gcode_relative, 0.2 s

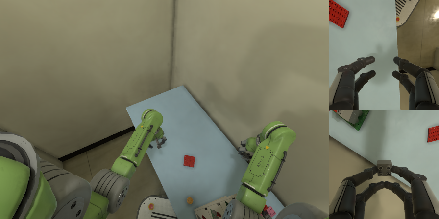R 427 -346 209, 12 -4 -99, 24 97 -1, 25, tips 19 -19 146, 18 22 146, -18 5 141, -18 -5 141. L 433 125 127, 0 0 -100, -49 87 0, 40, tips 19 28 146, 18 -28 146, -18 -27 146, -18 28 146. Base. Camera 104 12 933, 57 10 -81, 17 -99 0

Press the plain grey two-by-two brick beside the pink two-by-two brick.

T1 G91 G1 X-42.9 Y-12.6 Z2.7 A0.3 B0.0 C7.8 S10.4
